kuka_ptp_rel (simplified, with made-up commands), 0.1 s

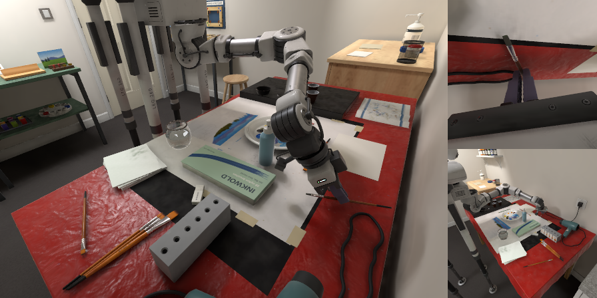R joints -21 97 105 89 122 79 -101, 880 -154 33, 55 26 -79, -43 90 0, 5. Torso joints 525. Base. Camera 913 -589 417, -56 61 -56, 76 65 -4

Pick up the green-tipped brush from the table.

PTP_REL {A1 2.06, A2 -0.60, A3 -0.34, A4 -3.36, A5 -1.40, A6 4.07, A7 -4.59}
GRIP(0.3)
